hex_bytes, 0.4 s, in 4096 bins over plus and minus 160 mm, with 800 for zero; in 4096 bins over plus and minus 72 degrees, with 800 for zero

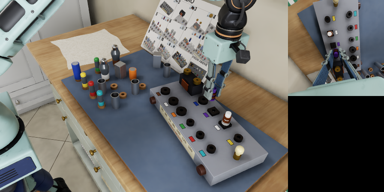R 206 449 538, -1 100 0, -89 -1 -46, 21. Base. Camera 600, 0 66 75, 100 0 0

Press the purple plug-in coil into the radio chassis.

88179E893803803853FDF800800800
